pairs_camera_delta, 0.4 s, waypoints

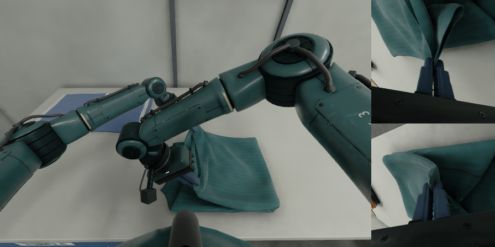R 22 159 442, 61 59 52, -79 46 40, 4. L 28 18 596, 60 59 54, -65 -3 76, 4. Base. Head 0 42. Camera 1334, 0 -74 -67

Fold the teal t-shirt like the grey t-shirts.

R: position x=-2 y=+14 z=-9 rotation rx=+0.0 ry=+1.0 rz=-1.1 grip=-3 | L: position x=-4 y=+12 z=-8 rotation rx=-4.0 ry=-2.7 rz=-3.8 grip=-2 | base forward=+0 left=+0 turn_left=+0.0 | head pan=+0.0 tilt=-0.1
